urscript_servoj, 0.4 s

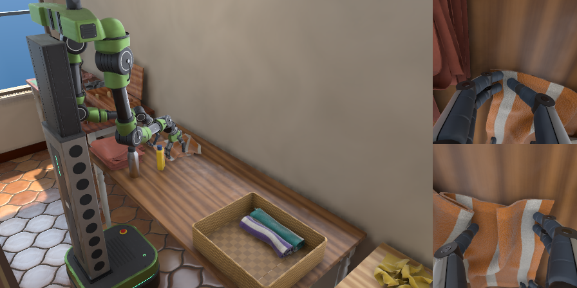R joints -28 0 83 -24 -49 -141, 479 -44 821, 0 0 -100, -100 0 0, 94, tips 0 -55 148, 12 56 149, -12 56 149. L joints -14 -12 95 -13 -44 -160, 435 151 819, 0 0 -100, 100 0 0, 6, tips 0 12 146, 12 -11 147, -12 -11 146. Torso joints 757. Base. Camera -562 -1626 1920, 57 66 -48, 76 -65 1
servoj([-0.4974, -0.0012, 1.4481, -0.4187, -0.8563, -2.4691]) # right
rq_move(65) # right
set_thumb([0.000, -0.055, 0.148]) # right
set_index([0.012, 0.056, 0.149]) # right
set_middle([-0.012, 0.056, 0.149]) # right
servoj([-0.2409, -0.2158, 1.6539, -0.2242, -0.7619, -2.7872]) # left
rq_move(243) # left
set_thumb([0.000, 0.012, 0.146]) # left
set_index([0.012, -0.011, 0.147]) # left
set_middle([-0.012, -0.011, 0.146]) # left
set_torso([0.757])
set_base([0.000, 0.000, 0.0000])

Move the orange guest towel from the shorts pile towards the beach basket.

servoj([-0.4981, -0.0033, 1.4476, -0.4216, -0.8537, -2.4660]) # right
rq_move(45) # right
set_thumb([0.000, -0.061, 0.146]) # right
set_index([0.012, 0.060, 0.147]) # right
set_middle([-0.012, 0.060, 0.146]) # right
servoj([-0.2402, -0.2152, 1.6450, -0.2240, -0.7571, -2.7877]) # left
rq_move(236) # left
set_thumb([0.000, 0.013, 0.146]) # left
set_index([0.012, -0.012, 0.148]) # left
set_middle([-0.012, -0.015, 0.148]) # left
